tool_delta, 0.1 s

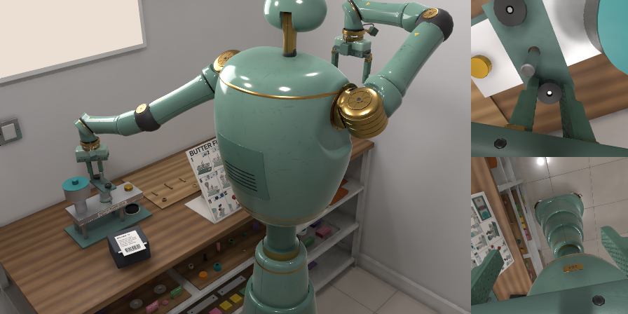R 361 531 1497, 0 100 0, 68 0 -74, 110. L -551 914 1534, 0 100 0, -99 0 -12, 25. Base. Camera 1113, -1 48 87, 100 3 0

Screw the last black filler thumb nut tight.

R500500500 L500499500500500532493 B500500500
